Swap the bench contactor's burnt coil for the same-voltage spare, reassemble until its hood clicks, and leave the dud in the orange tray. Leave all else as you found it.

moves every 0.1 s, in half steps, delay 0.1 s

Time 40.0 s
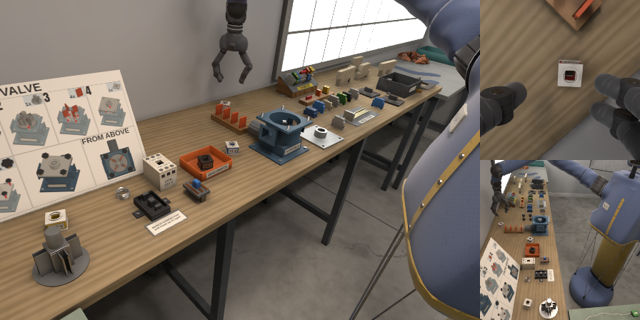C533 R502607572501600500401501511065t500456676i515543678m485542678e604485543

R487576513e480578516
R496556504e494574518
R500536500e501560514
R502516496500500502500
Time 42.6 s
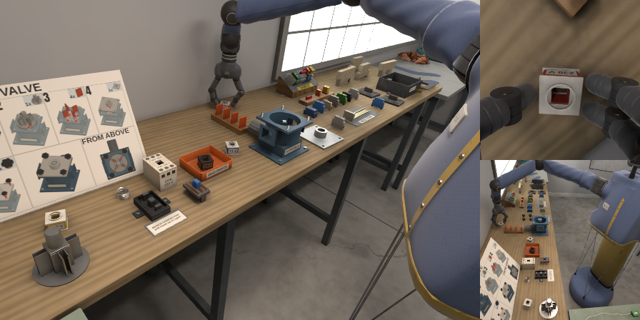C533 R499633575500600500401500511048t500464677i515535678m485535678e599509548

Ri500494500m500494500
Rt500505500i500494500m500494500
Rt500501500i500494500m500494500
Rt500503499i500498499m500497499
Rt500509497i500495498m500494498
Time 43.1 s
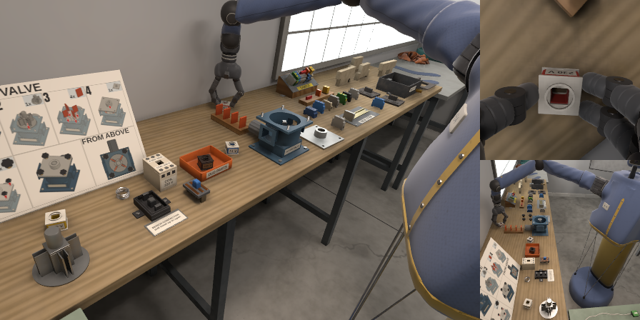C533 R499633575500600500401500511038t500468677i515529679m485529679e599509548

Rt500515496i500491497m500491497
R500488496t500516495i500489497m500489497
R500470496t500516495m500488496
R499444494i500488496
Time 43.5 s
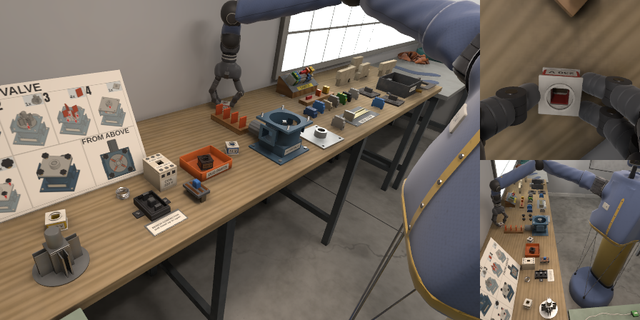C533 R499633575500600500401500511036t500470676i515528678m485528678e599509548

R493416489i500488497
R480400476500498500500e489462489
R466400460500494500500e470454481
R449416447500492498500
